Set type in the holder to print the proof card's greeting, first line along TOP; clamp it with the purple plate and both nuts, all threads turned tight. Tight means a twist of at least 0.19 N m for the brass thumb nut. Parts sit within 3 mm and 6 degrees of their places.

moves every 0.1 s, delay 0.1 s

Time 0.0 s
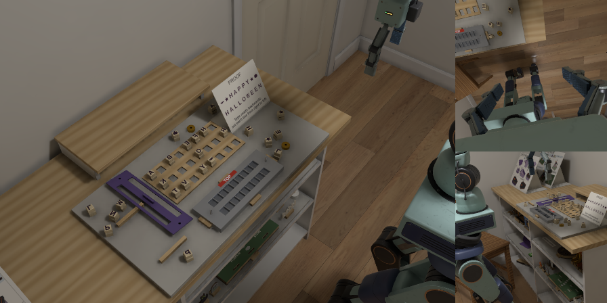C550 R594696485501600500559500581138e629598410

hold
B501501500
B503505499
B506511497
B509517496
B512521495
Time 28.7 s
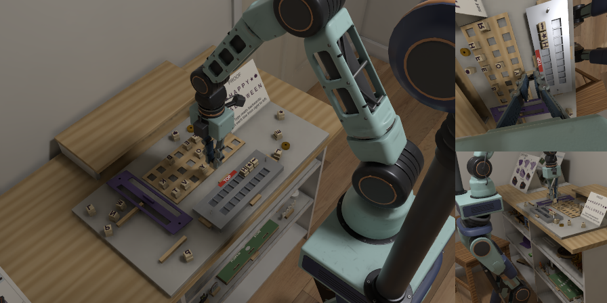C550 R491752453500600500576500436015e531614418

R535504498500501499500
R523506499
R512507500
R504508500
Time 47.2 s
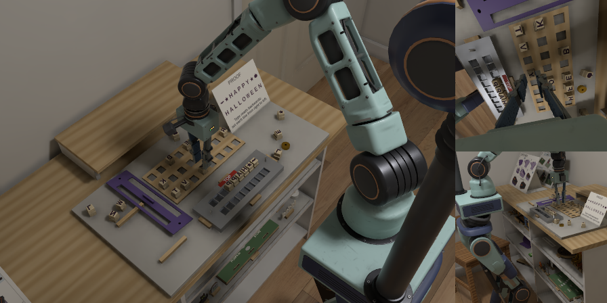C550 R479761461501600500425501566024e538628447

R501500500500500500500
hold
hold
R500507500
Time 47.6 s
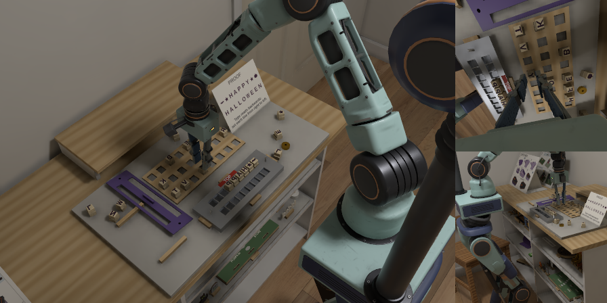C550 R479762461501600500424500565024e538629447

R501514500
R500514500
R500509501500500500484
hold
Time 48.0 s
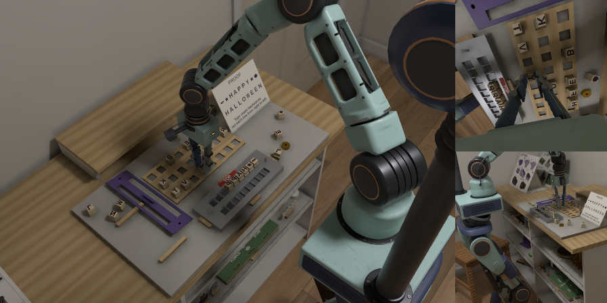C550 R479767461501600500424501565024e536631449

hold
hold
hold
hold
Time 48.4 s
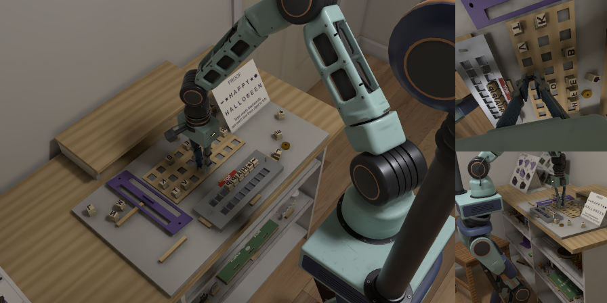C550 R479767461501600500424501565015e536631449

R500498500
R500489499
R501478498
R505469493
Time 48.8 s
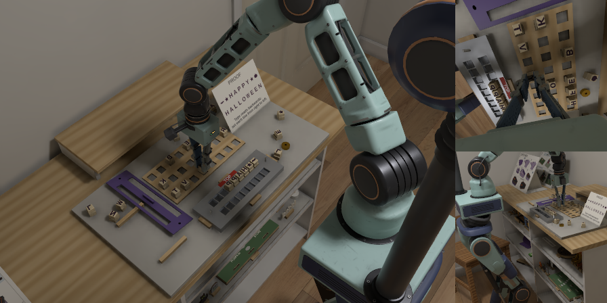C550 R479764461501600500424500565015e537630448

R511468486
R520477472
R527489462
R527499463
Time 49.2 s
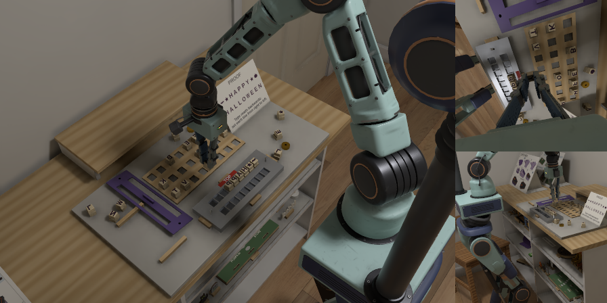C550 R485753452500600500424500565015e544620441

R522504469
R513507480
R507507490
R503507496
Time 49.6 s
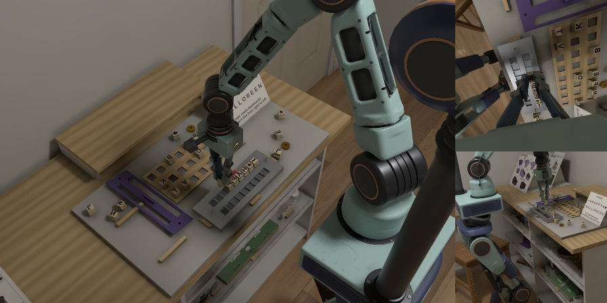C550 R493754440500600500424500565015e546614433

R501507499
hold
R499501501
hold
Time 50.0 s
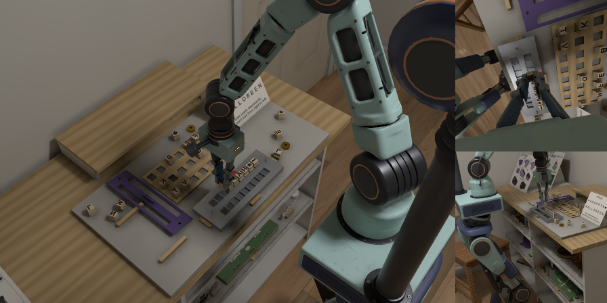C550 R494756440501600500424501565015e545615434

hold
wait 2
R500510500
R500518500
R500517500501501500500
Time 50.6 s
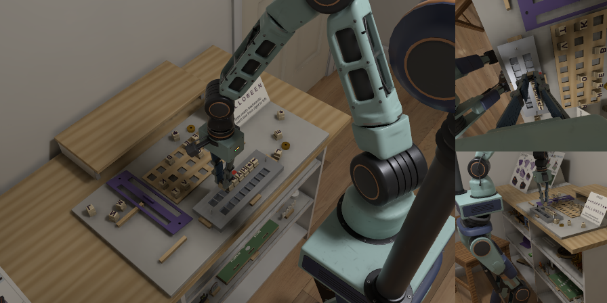C550 R494758440501600500424501565015e543616435

R500512500
R501509500
R500507500
R500504500
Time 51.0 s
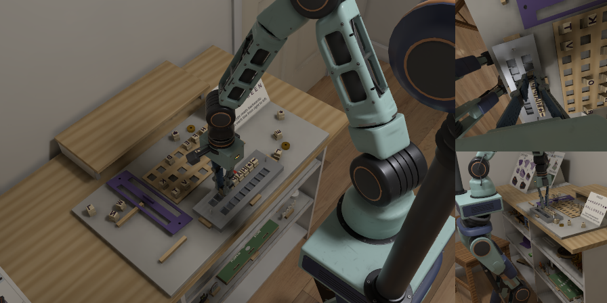C550 R494764440500600501425500566015e539619436

hold
hold
R500501500500500500510
R500501500500500500509
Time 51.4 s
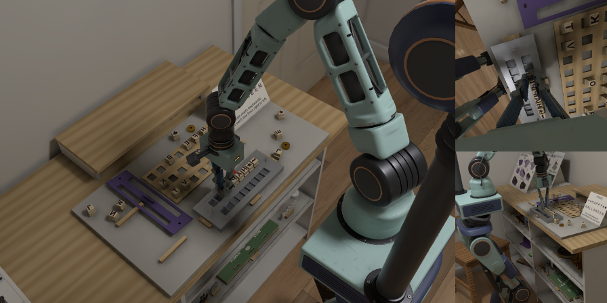C550 R494765440501600501425500566015e538619436

hold
hold
R500495500
R500486500
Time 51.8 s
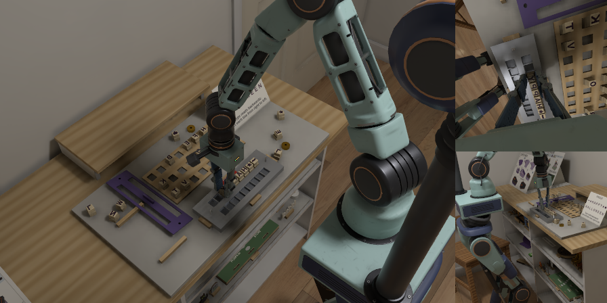C550 R494765440501600501425500566024e538620436

R505481508500501500500
R513481522500505500500
R521486536499509500500
R526493547500511500500
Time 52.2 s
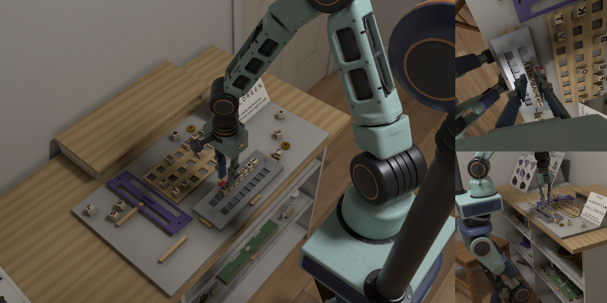C550 R498757446500600501428500570024e545616435

R530499551500512500500e526504517
R531500553500513500500
R531500553500513500500
R531500553501513500500
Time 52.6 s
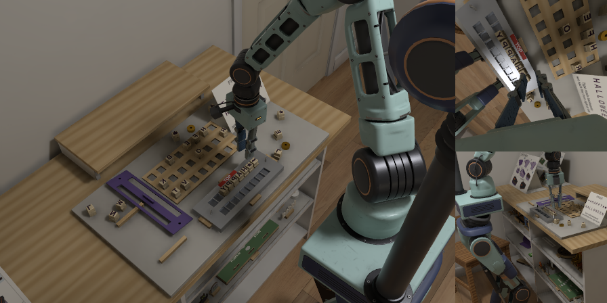C550 R511756469500600500443500582024e557617442

R531501554501513500500
R531500554501513500500
R531500553500513500500
R531500553501513500500
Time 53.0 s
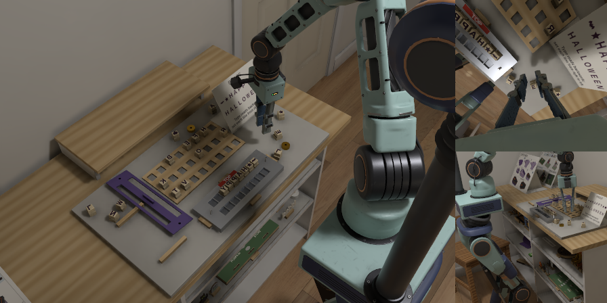C550 R525756492500600500460500592024e566621449

R528502548501511499500
R524505541501510499500
R517508530501507500500
R510510517501504500500
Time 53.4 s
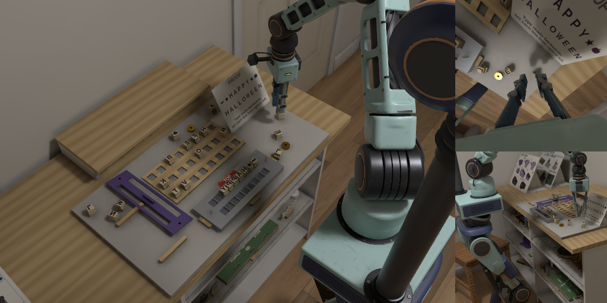C550 R537758512501600500476500597024e571628457

R504509506
R500508502
R500505500
R500502500
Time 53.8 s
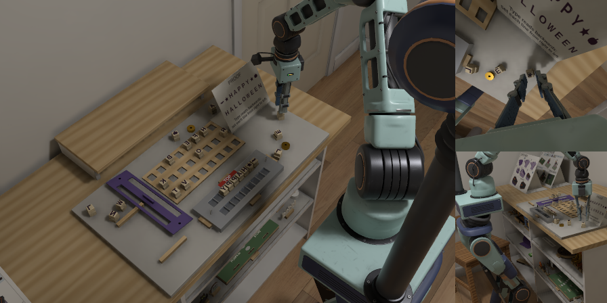C550 R538762515501600500478500597024e572632460

hold
R499500500
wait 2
R500507499
R500513498499500500500
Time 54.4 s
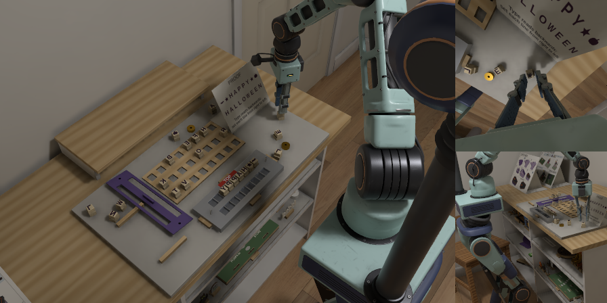C550 R538762515501600501478500597024e572632460

R499513498
R499509499500500500484
hold
R501501500
